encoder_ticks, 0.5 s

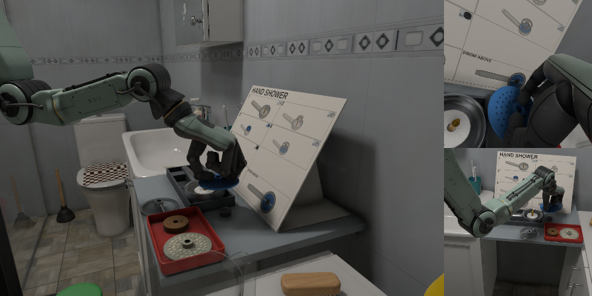R joints 8 18 86 6 -65 -10, 713 -53 82, 5 0 -100, 100 2 5, 7, tips 23 37 128, 24 73 130, 8 54 76, -14 51 67. Torso joints 757. Base. Camera 826 -662 342, -16 95 -28, 99 16 -2
2144,2257,3025,2121,1313,1933,7,23,37,128,24,73,130,8,54,76,-14,51,67,757,0,0,2048

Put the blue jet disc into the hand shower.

2092,2187,3117,2155,1277,1885,0,23,42,127,25,67,128,8,54,76,-14,50,68,757,0,0,2048
